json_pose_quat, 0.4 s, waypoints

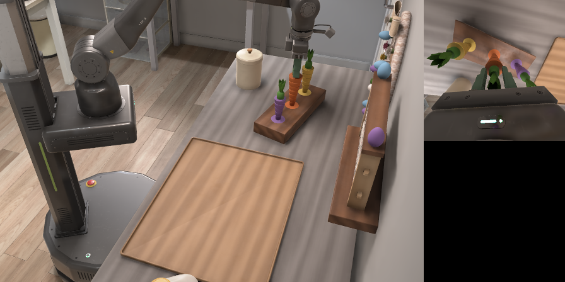R 717 -110 185, 0 0 -100, -31 -95 0, 34. Base. Camera 229 -1293 934, 13 76 -64, 98 -18 -1
{"arm": {"position": [0.717, -0.110, 0.185], "rotation": [0.000, -0.988, 0.157, 0.000], "gripper": 0.034}, "base": [0.000, 0.000, 0.000]}

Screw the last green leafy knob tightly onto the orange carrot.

{"arm": {"position": [0.716, -0.110, 0.185], "rotation": [0.000, -0.991, 0.137, 0.001], "gripper": 0.000}}
